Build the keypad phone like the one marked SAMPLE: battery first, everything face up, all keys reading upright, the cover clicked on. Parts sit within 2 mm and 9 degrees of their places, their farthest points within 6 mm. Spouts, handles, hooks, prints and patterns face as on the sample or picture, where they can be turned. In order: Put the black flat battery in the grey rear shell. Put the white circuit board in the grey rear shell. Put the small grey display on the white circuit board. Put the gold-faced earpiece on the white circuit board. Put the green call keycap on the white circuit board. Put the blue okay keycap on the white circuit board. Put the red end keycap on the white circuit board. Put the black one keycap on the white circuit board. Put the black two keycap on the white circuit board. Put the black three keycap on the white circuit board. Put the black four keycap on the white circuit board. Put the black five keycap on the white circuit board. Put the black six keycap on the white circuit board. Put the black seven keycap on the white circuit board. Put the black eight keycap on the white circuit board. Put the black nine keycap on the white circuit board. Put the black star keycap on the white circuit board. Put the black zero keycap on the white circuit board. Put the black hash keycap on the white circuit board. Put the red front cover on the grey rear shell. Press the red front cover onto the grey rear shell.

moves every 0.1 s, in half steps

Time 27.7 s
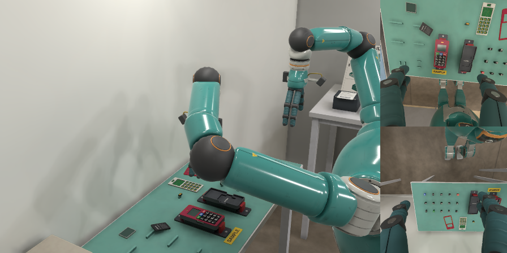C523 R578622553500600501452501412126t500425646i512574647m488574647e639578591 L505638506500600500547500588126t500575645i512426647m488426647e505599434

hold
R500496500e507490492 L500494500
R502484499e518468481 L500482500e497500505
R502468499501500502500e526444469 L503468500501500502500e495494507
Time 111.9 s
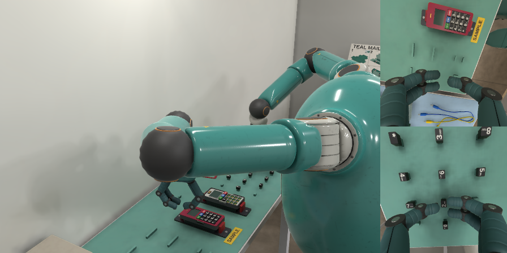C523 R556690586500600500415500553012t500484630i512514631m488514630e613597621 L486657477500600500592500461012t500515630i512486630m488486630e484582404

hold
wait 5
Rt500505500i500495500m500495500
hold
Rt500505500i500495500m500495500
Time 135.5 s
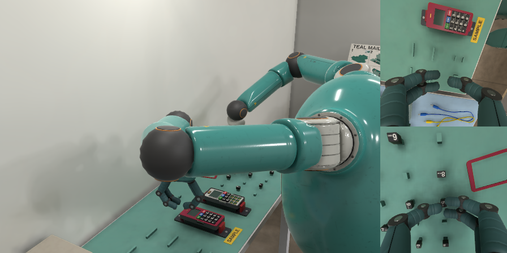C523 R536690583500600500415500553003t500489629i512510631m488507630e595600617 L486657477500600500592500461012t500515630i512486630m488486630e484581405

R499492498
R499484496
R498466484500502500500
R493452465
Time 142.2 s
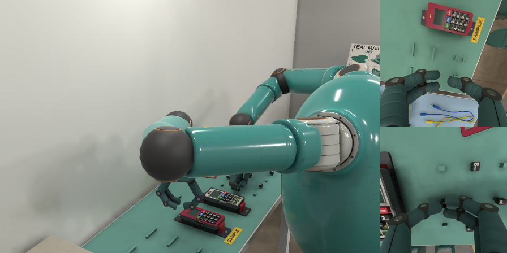C523 R535690552500600500552500585002t500489630i512510631m488506630e580613609 L486657477500600500592500461012t500515630i512486630m488486630e484582404

R500492500t500503498i500497499m500500499
R499482498500498500500
R497464492500486500500t500502499
R496452485500470500500
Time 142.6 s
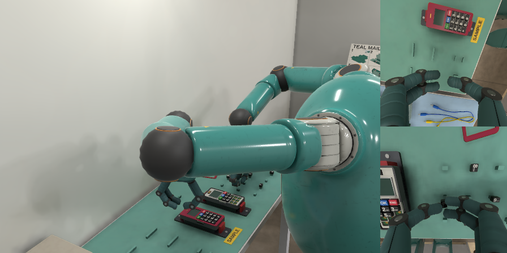C523 R534684551500600500546500589002t500489629i512511631m488506630e579610609 L486657477500600500592500461012t500515630i512486630m488486630e484582404

R491460474501446502500
R487478462500424500500
R482492453500408500500
R480496450500400500500
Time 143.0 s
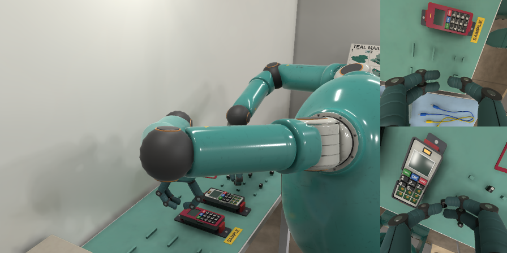C523 R531680543500600500488500599002t500489629i512511631m488506630e572606606 L486657477500600500592500461012t500515630i512486630m488486630e484582404

R481500452501398502500e452486464
R482502453501402502500e456486466
R485506461500418500500e464494469
R490512470500438500500
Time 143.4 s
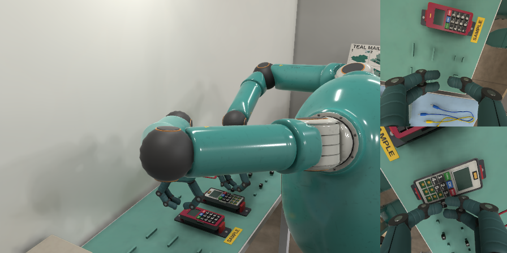C523 R528681533500600500429500571002t500489629i512511631m488506630e562604598 L486657477500600500592500461012t500515630i512486630m488486630e484581405

R494512482498462501500
R497512492498484501500
hold
R500502500500498500500
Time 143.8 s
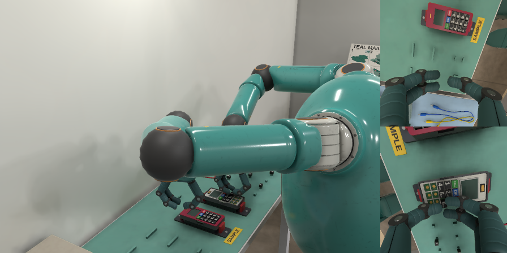C523 R527682531500600500421500561002t500489629i512511631m488506630e560605596 L486657477500600500592500461012t500515630i512486630m488486630e484581405

R500500500
hold
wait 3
R500502500500502500500
hold
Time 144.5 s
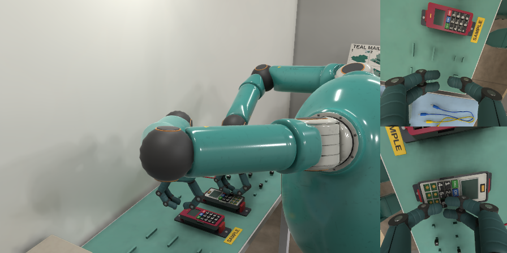C523 R527683531500600500421500562002t500489629i512511631m488506630e560605596 L486657477500600500592500461012t500515630i512486630m488486630e484581404

R500504500501502502500
R500506500
hold
hold
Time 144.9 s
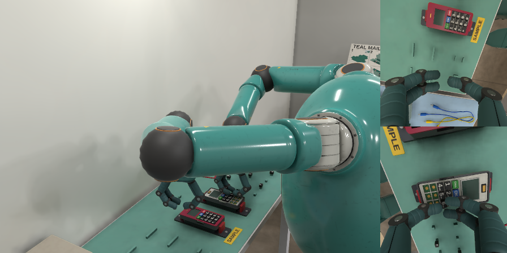C523 R527683531499600500422499562002t500489629i512510631m488506630e560606596 L486657477500600500592500461012t500515630i512486630m488486630e484581404

R500500500
hold
hold
Rt500501500i500498499
Rt500499500i500499500
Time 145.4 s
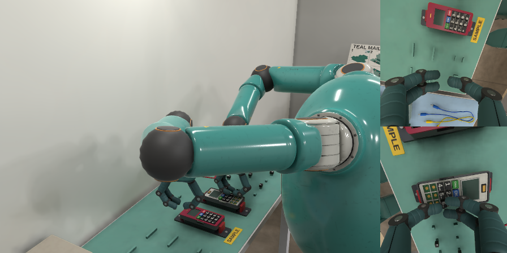C523 R527683531499600500422499562002t500489630i512510631m488506630e560606596 L486657477500600500592500461012t500515630i512486630m488486630e484581405

Rt500498500i500502500m500502500
Rt500497500i500503500m500503500
Rt500496500i500505500m500505500
Rt500498500i500503500m500506501
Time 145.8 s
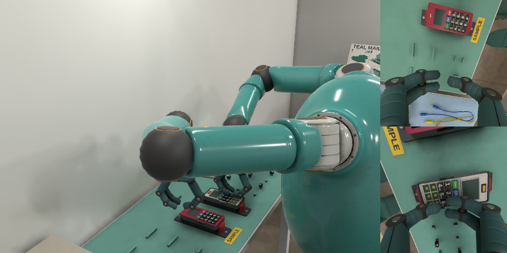C523 R527683531499600500422499562009t500486630i512514631m488510630e560606596 L486657477500600500592500461012t500515630i512486630m488486630e484581405

Rt500499500
hold
R500498500
R501494502500502500500
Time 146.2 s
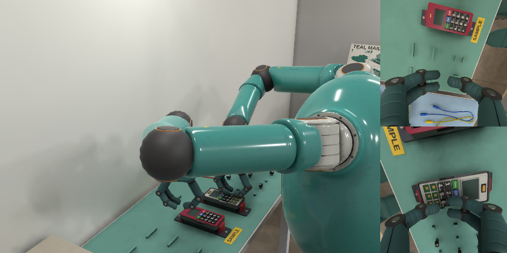C523 R527683531499600500422499562011t500485630i512514631m488513630e560606596 L486657477500600500592500461012t500515630i512486630m488486630e484581405

R510488510500510500500i500500499
R524484525500522500500
R542488546500542500500
R565494572499564498500
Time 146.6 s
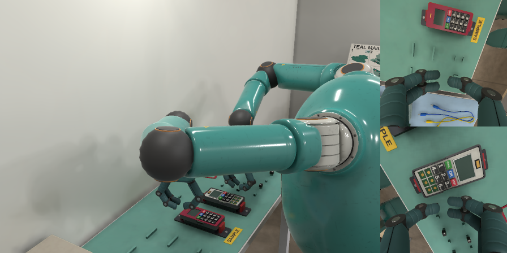C523 R532681537499600501434499575011t500485630i512514630m488513630e566604601 L486657477500600500592500461012t500515630i512486630m488486630e484581404

R581500589499580498500
R588500596499588498500
R590500598499592498500
R590502598500590497500e641472546
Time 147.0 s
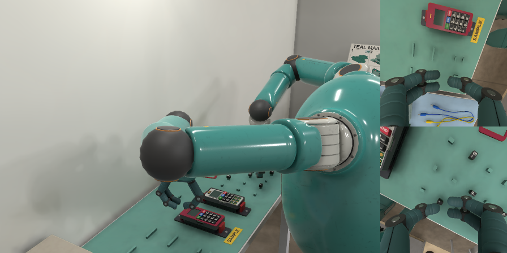C523 R553680560500600500501500600012t500485630i512514630m488513630e593603617 L486657477500600500592500461012t500515630i512486630m488486630e484581404

R585510591500584497500e636468530
R575524581499576498500e622476515
R554534562500558500500
R533538537500534500500
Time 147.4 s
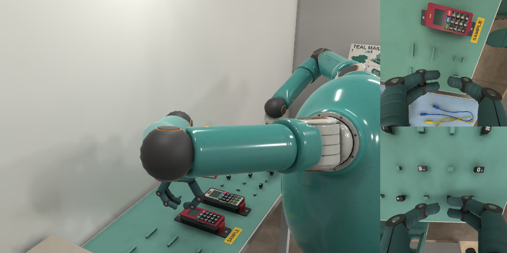C523 R568686576500600500549500587012t500485630i512514630m488513630e619598621 L486657477500600500592500461012t500515630i512486630m488486630e484582404

R513532518500516500500
R505520506
R501508502
R500502500
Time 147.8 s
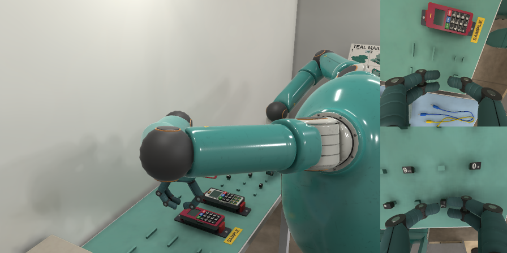C523 R569690577500600500553500585012t500485630i512514630m488513630e621599621 L486657477500600500592500461012t500515630i512486630m488486630e484581404

hold
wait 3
Rt500505500i500495500m500495500
hold
Rt500505500i500495500m500495500
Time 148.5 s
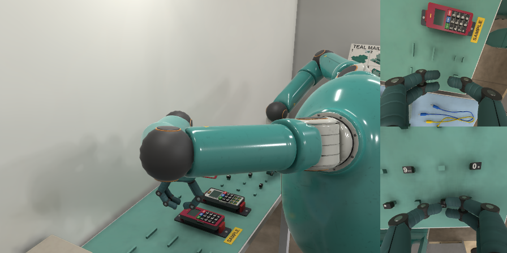C523 R569690577500600500552500585004t500489630i512511631m488510630e621599621 L486657477500600500592500461012t500515630i512486630m488486630e484581404

Rt500504500i500495500m500495500
Rt500499500i500500499m500495500
Rt500501498i500498498m500500499
R500496500
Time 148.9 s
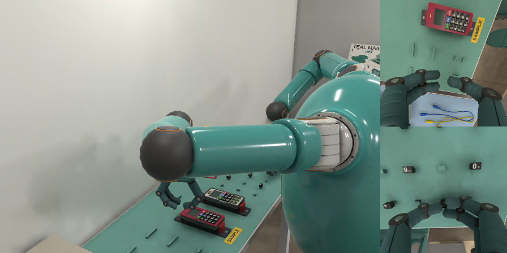C523 R569690577500600500552500585002t500489630i512511631m488506630e621599621 L486657477500600500592500461012t500515630i512486630m488486630e484581405

R500488500t500503499i500497500m500501500
R494472492500506500500
R484452479500518500500t500502499i500497499
R467448460502536499500i500496498
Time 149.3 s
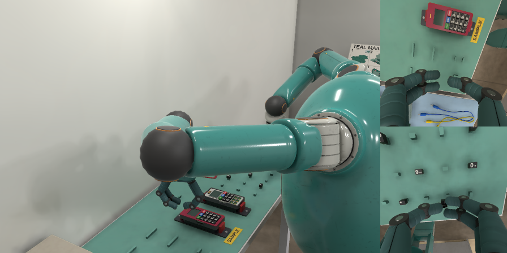C523 R567682574500600500561500580002t500490630i512511632m488507630e620597621 L486657477500600500592500461012t500515630i512486630m488486630e484581405

R448462434500558497500e411520495
R431478412499576498500e378540485
R420490402499586498500e363554469
R417498395499592498500e360560451
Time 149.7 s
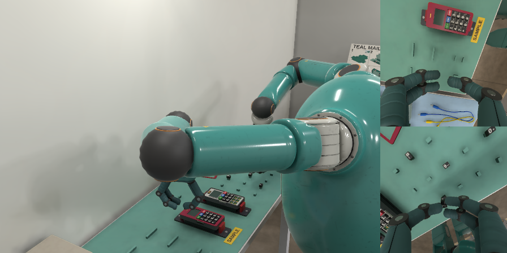C523 R551678555500600500594500534002t500489630i512511632m488507630e596605617 L486657477500600500592500461012t500515630i512486630m488486630e484582405

R416500396500594500500e368556435
R417500395500594500500e376550423
R417502395500592500500
R427506407500582500500
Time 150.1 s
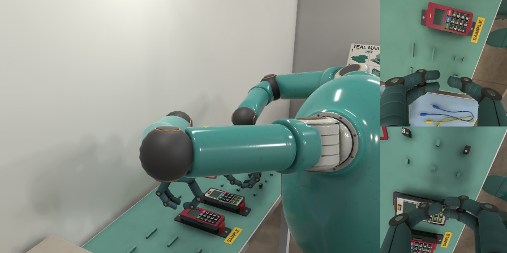C523 R533678532500600500594500466002t500489630i512511632m488507630e569616601 L486657477500600500592500461012t500515630i512486630m488486630e484582405

R438512422500570500500
R457518447498548501500
R478522471498526501500
R493518490498510501500
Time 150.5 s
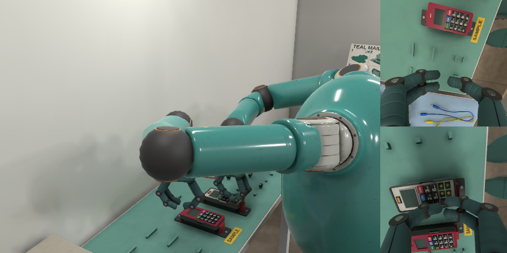C523 R525681522501600500580500440002t500489630i512511632m488507630e559622589 L486657477500600500592500461012t500515630i512486630m488486630e484581405

R498508497
hold
R500500500500500500500
hold
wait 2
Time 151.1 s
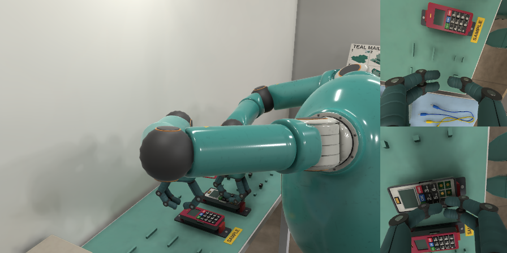C523 R525682522500600500579500439002t500489630i512511632m488507630e559623589 L486657477500600500592500461012t500515630i512486630m488486630e484582404

hold
R500502500500502500500
hold
R500504500500502500500
R500506500
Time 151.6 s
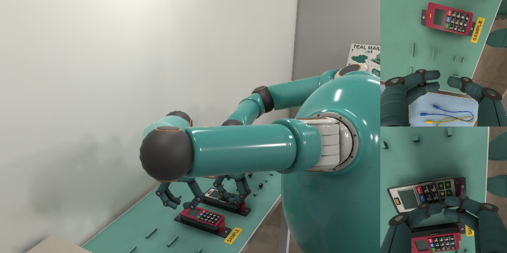C523 R525683522500600500578500438002t500489630i512511632m488507630e559623589 L486657477500600500592500461012t500515630i512486630m488486630e484582404

hold
R500502500
hold
hold
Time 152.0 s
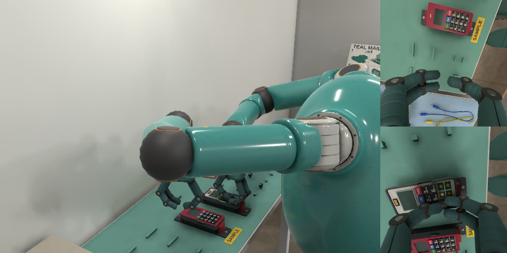C523 R525684522500600500578500438002t500489630i512511632m488507630e559623589 L486657477500600500592500461012t500515630i512486630m488486630e484581404

hold
hold
hold
hold
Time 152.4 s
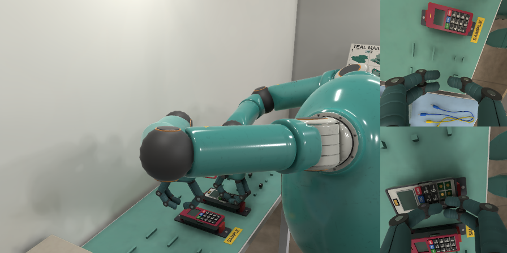C523 R525684522500600500578500438002t500489630i512511632m488507630e559623589 L486657477500600500592500461012t500515630i512486630m488486630e484582404

Rt500501500i500497498
Ri500499499
Rt500499500i500501500m500501500
Rt500498500i500502500m500502500
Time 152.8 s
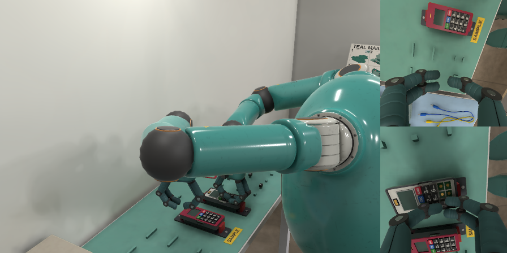C523 R525683522500600500578500438003t500489630i512511632m488507630e559623589 L486657477500600500592500461012t500515630i512486630m488486630e484582404

Rt500496500i500504500m500504500
Rt500495500i500504500m500505500
hold
Rt500497500m500502500
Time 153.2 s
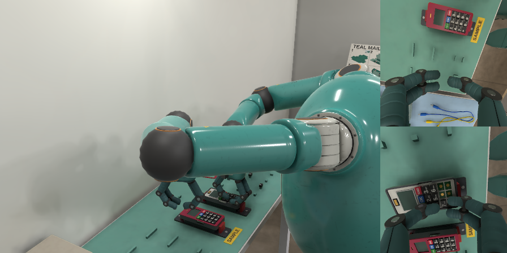C523 R525684522500600500578500438012t500484630i512515632m488512630e559623589 L486657477500600500592500461012t500515630i512486630m488486630e484582404

Rt500499500
R501494502
R501488504500498500500
R501480514500486500500t500501500m500502500
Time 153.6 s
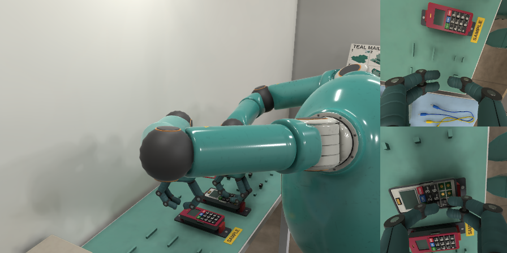C523 R525682523500600500580500439013t500484630i512515632m488512630e560623589 L486657477500600500592500461012t500515630i512486630m488486630e484582404

R501476532500468500500i500499499
R505482559501444502500
R508494580501422502500
R509500594500408500500
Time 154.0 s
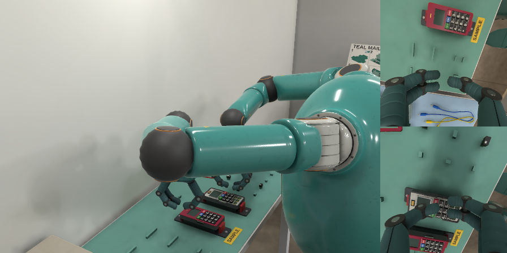C523 R526679534500600500597501474012t500484630i512514631m488514630e565616598 L486657477500600500592500461012t500515630i512486630m488486630e484581404

R507500598500402500500
R505500599501400502500
R508502597501402502500
R507512592500406500500
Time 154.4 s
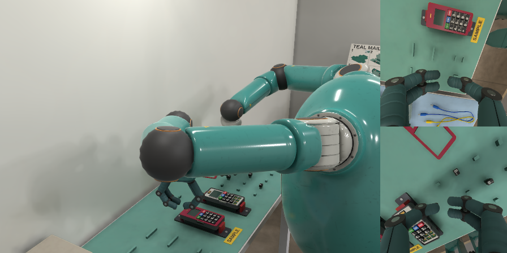C523 R528679558500600500585500553012t500485630i512514631m488514630e579609609 L486657477500600500592500461012t500515630i512486630m488486630e484581404

R507526588500412500500e549480528
R504538568501432502500
R503544543501456502500
R503540520500476500500
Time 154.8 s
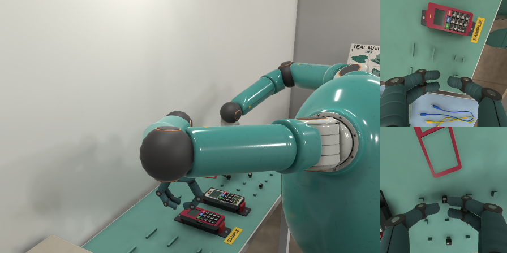C523 R529687571500600500556500583012t500485630i512514631m488514630e587608614 L486657477500600500592500461012t500515630i512486630m488486630e484582404

R500524507
R497510500
hold
hold
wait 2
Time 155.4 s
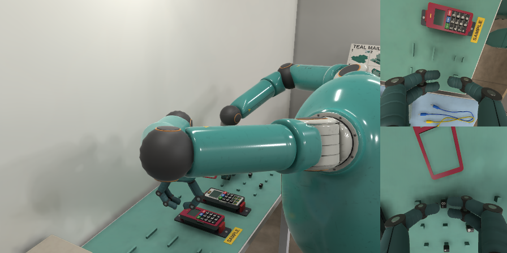C523 R529690571500600500553500585012t500485630i512514631m488514630e587609613 L486657477500600500592500461012t500515630i512486630m488486630e484581404

hold
Rt500504500i500496500m500496500
Rt500505500i500495500m500495500
Rt500505500i500495500
Rt500504500i500495500m500495500
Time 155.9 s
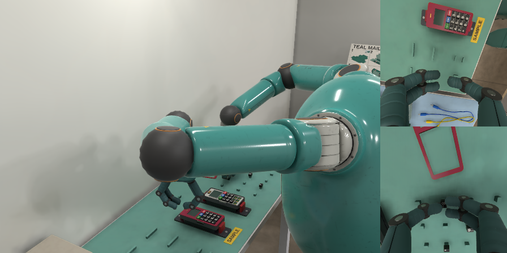C523 R529690571500600500553500585004t500489630i512510631m488509630e587609613 L486657477500600500592500461012t500515630i512486630m488486630e484582404

Rt500499500i500499500m500495501
Rm500495500
Rt500502498i500497498m500500499
Rm500501499
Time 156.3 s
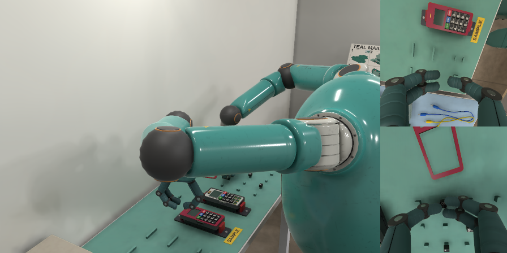C523 R529690571500600500553500585002t500488630i512510631m488506630e587609613 L486657477500600500592500461012t500515630i512486630m488486630e484582404

R500498500t500503499
R500492500i500497499
R500482497500496500500
R501464484501486502500
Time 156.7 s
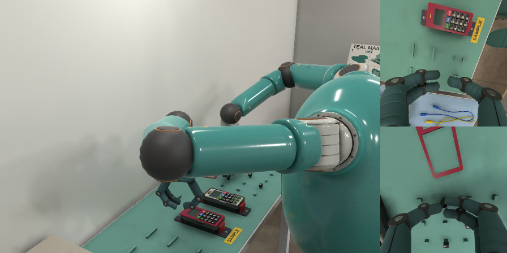C523 R529688571500600500552500585002t500489630i512510632m488506630e587608614 L486657477500600500592500461012t500515630i512486630m488486630e484582404

R499452468501470502500
R499462443502446499500
R500478417502424499500
R498490401500408500500
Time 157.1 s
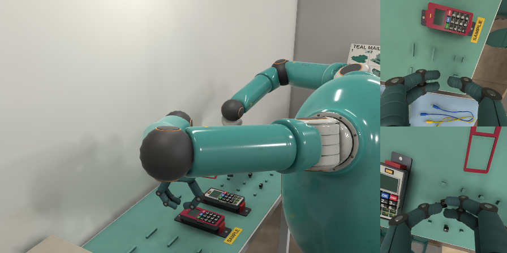C523 R529680557500600501508499600002t500489630i512510632m488507630e580605611 L486657477500600500592500461012t500515630i512486630m488486630e484582405

R496498395500400500500e428500455
R499500393500398500500e423498445
R498500398500402500500
R497508414500418500500
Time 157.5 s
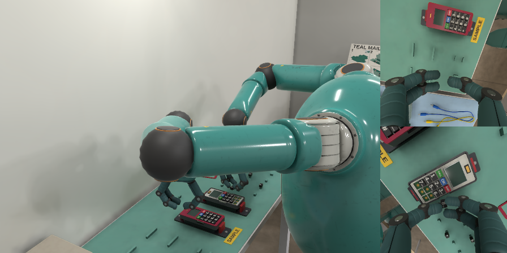C523 R528680534500600501438500578002t500489630i512510632m488507630e564605600 L486657477500600500592500461012t500515630i512486630m488486630e484581405

R499512436500440500500
R500512460500462500500
R499512483498482501500
R499508496
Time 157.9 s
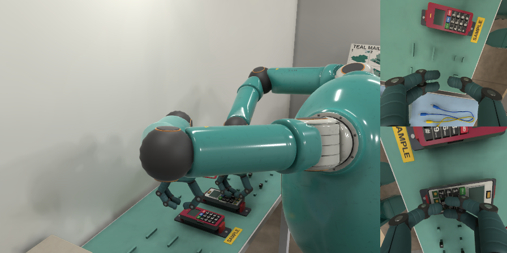C523 R528682527500600500421499561002t500489630i512510632m488507630e558607593 L486657477500600500592500461012t500515630i512486630m488486630e484581405

hold
hold
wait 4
R500500500500502500500
R500502500500506500500
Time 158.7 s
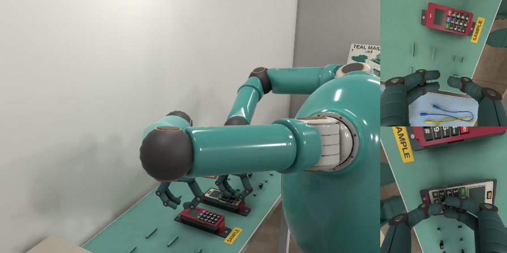C523 R527683526500600500421500561002t500489630i512510632m488507630e558607593 L486657477500600500592500461012t500515630i512486630m488486630e484581404

R502504499500506500500
R502504499501506502500
hold
R500502500
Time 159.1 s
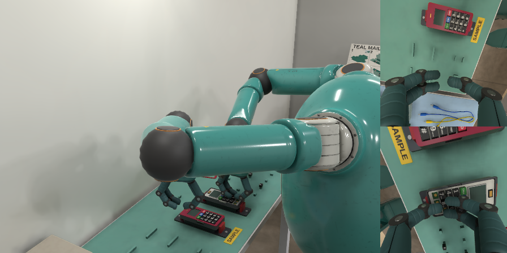C523 R528683526499600501424499565002t500489630i512510632m488507630e558608593 L486657477500600500592500461012t500515630i512486630m488486630e484581404

hold
hold
hold
Rt500502499i500496497
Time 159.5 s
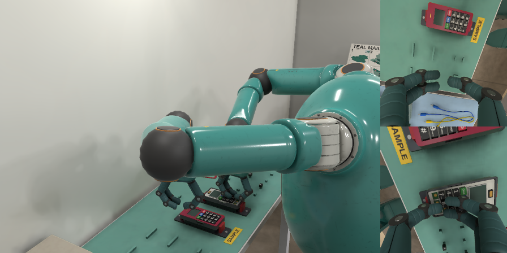C523 R528683526499600501424499565002t500489630i512510632m488507630e558608593 L486657477500600500592500461012t500515630i512486630m488486630e484581404

hold
hold
Rt500501499i500498499
Rt500500499i500500501
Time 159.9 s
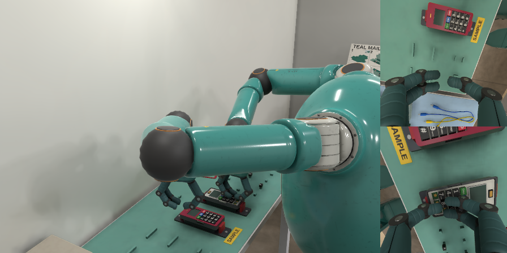C523 R528683526499600501424499565002t500489630i512510631m488507630e558608593 L486657477500600500592500461012t500515630i512486630m488486630e484581405

Rt500499500i500502501m500502500
Rt500497500i500503500m500503500
Rt500495500i500505500m500504500
Rm500504500
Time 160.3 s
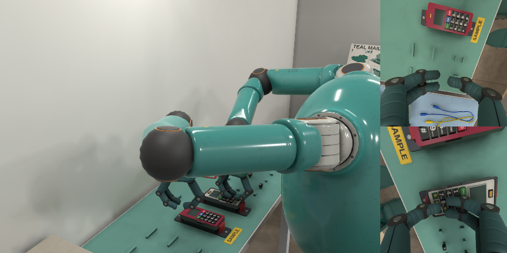C523 R528683526499600501424499565006t500487630i512512632m488508630e558608593 L486657477500600500592500461012t500515630i512486630m488486630e484581405

Rt500498500i500502500m500505501
Ri500500499m500503500
R500498500m500502500
R501494502t500501500
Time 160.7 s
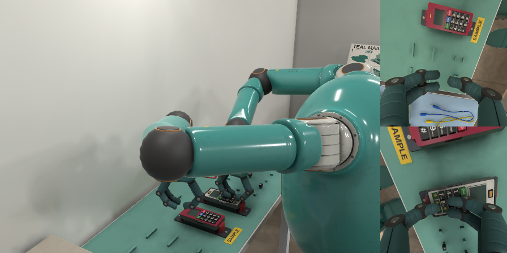C523 R528683526499600501424499565012t500484630i512514631m488513630e558608593 L486657477500600500592500461012t500515630i512486630m488486630e484581405

R504490512
R512486529500498500500
R524486555500494500500
R537494585499492498500
